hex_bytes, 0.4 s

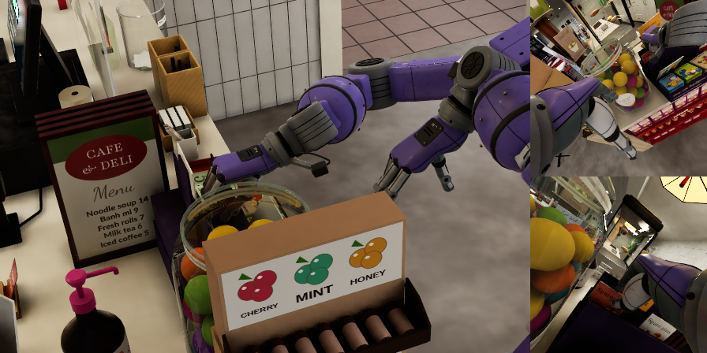R -150 913 1136, -47 87 -17, -82 -50 -29, 6, tips 15 32 124, 16 62 126, 7 44 74, -10 40 66. L 171 815 1033, 0 100 0, 94 0 33, 96, tips 15 12 123, 21 -106 124, 4 -106 125, -13 -107 122. Camera 1123, -4 59 80, 100 7 0

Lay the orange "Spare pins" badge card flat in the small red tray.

8027987C9800800800F04800800800800800800800800800800800800800800800800800800000800800800800800800800800800800800800
